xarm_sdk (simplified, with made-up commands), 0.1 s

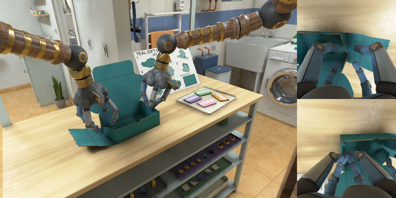R 585 -118 954, 14 21 -97, 66 71 24, 0, tips 0 -4 178, 11 3 180, 0 11 180, -10 3 179. L 605 123 948, 0 -18 -98, -73 67 -13, 69, tips 0 44 179, 44 0 179, 0 -44 179, -44 0 179. Base. Camera -68 329 1377, 75 -49 -44, -57 -82 -4
right.set_servo_cartesian([585.2, -117.6, 953.7, 165.9, -2.3, 137.6])
right.set_gripper_position(0)
right.move_thumb(0.0, -4.5, 177.8)
right.move_index(11.0, 2.8, 179.8)
right.move_middle(0.4, 11.0, 179.7)
right.move_ring(-10.3, 3.3, 178.5)
left.set_servo_cartesian([604.5, 123.2, 948.1, -172.7, -7.3, -133.7])
left.set_gripper_position(299)
left.move_thumb(0.0, 44.1, 178.8)
left.move_index(44.3, 0.1, 178.7)
left.move_middle(0.2, -44.3, 178.6)
left.move_ring(-44.2, -0.2, 178.6)
base.move(0.0, 0.0, 0.0)

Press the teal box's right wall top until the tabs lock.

right.set_servo_cartesian([584.8, -116.4, 943.9, 166.1, -2.7, 137.6])
right.move_thumb(0.0, 17.1, 163.3)
right.move_index(-25.0, 0.4, 153.4)
right.move_middle(0.4, -25.0, 153.5)
right.move_ring(23.0, 0.7, 154.4)
left.set_servo_cartesian([604.2, 123.1, 944.4, -172.7, -7.2, -133.6])
left.set_gripper_position(300)
left.move_thumb(0.0, 43.8, 178.9)
left.move_index(44.6, 0.0, 178.8)
left.move_middle(0.2, -43.8, 178.9)
left.move_ring(-44.6, -0.2, 178.8)
base.move(0.0, 0.1, 0.0)
